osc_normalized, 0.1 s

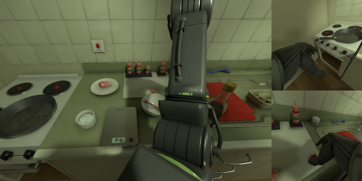R 192 -687 61, 40 -10 -91, -23 -97 0, 33, tips 12 8 104, 12 71 106, 6 37 62, -9 34 55, -18 33 50. L 458 294 211, 9 -46 -88, -98 -18 0, 72, tips 13 3 104, 18 -82 105, 4 -82 105, -11 -82 102, -23 -83 89. Base. Head -58 40. Camera 96 -72 498, 41 -65 -64, -85 -53 0

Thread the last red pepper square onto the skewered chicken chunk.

[-0.014, 0.002, -0.006, 0.000, 0.000, 0.000, 0.18, 0.000, 0.000, 0.000, 0.000, 0.000, 0.000, 0.000, 0.000, 0.000, 0.000, 0.000, 0.000, 0.000, 0.000, 0.000, 0.000, 0.000, 0.000, 0.000, 0.000, 0.000, -0.80, 0.000, 0.000, 0.000, 0.000, 0.000, 0.000, 0.000, 0.000, 0.000, 0.000, 0.000, 0.000, 0.000, 0.000, 0.000, 0.000, 0.000, 0.000, 0.000, 0.000]
